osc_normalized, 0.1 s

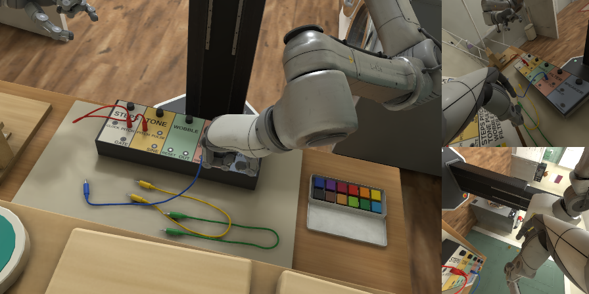R 382 -231 972, 24 90 -35, -97 26 1, 39, tips 13 13 128, 16 89 130, 6 47 80, -11 44 72. L 609 124 930, -4 3 -100, 19 98 2, 9, tips 17 -32 122, 18 -69 123, 7 -47 80, -11 -43 72. Base. Camera 1006 137 1466, -62 -5 -78, -20 98 10

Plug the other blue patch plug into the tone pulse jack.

[0.000, 0.000, 0.000, 0.000, 0.000, 0.000, 0.25, 0.000, 0.000, 0.000, 0.000, 0.000, 0.000, 0.000, 0.000, 0.000, 0.000, 0.000, 0.000, 0.048, -0.136, 0.002, -0.025, 0.067, 0.087, 0.82, 0.000, 0.000, 0.000, 0.000, 0.000, 0.000, 0.000, 0.000, 0.000, 0.000, 0.000, 0.000, 0.000, 0.000, 0.000]
